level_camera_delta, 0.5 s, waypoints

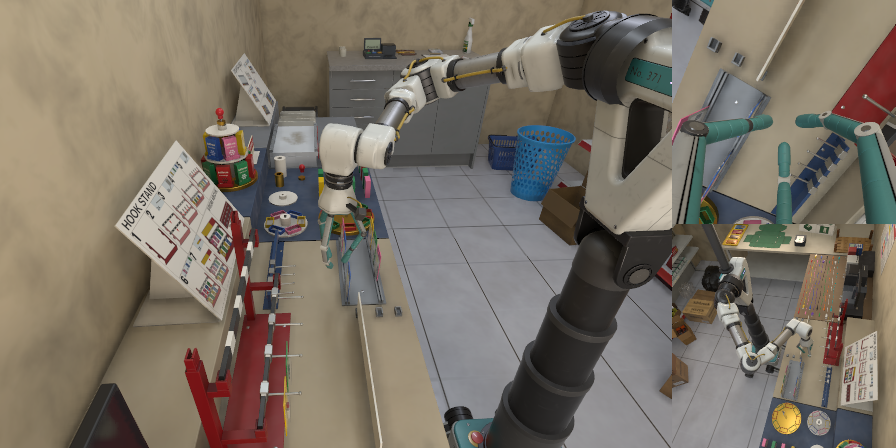R -3 590 742, -4 100 -1, -100 -4 -8, 31, tips 0 -22 199, 19 11 200, -19 11 200. Base. Camera 760, 0 55 83, 100 0 0

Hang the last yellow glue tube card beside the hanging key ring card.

R582522695500502503499t500500500i500500500m500500500 B500500500
